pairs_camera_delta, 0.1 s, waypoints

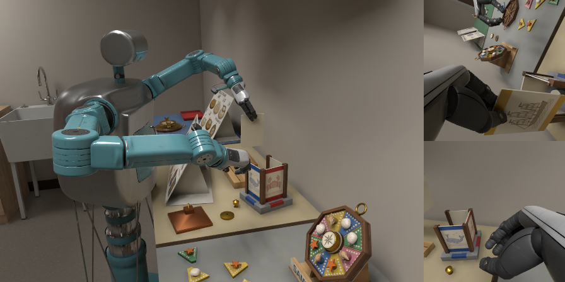R 61 83 995, -6 45 89, 99 -8 11, 15, tips 15 32 124, 21 61 125, 4 62 126. L 155 -94 1277, 52 80 31, -12 -29 95, 0, tips 16 -40 124, 21 -52 126, 5 -52 125. Base. Camera 648, -4 -95 -32

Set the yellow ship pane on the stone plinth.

R: position x=+0 y=+0 z=+0 rotation rx=+0.0 ry=+0.5 rz=+0.3 grip=+1 thumb thumb_x=+0 thumb_y=+0 thumb_z=+0 | L: position x=+15 y=+25 z=-26 rotation rx=-1.1 ry=-13.2 rz=-4.8 thumb thumb_x=+2 thumb_y=-18 thumb_z=-7 index index_x=-1 index_y=+11 index_z=-4 middle middle_x=+0 middle_y=+6 middle_z=-3 | base forward=-1 left=+0 turn_left=+0.0
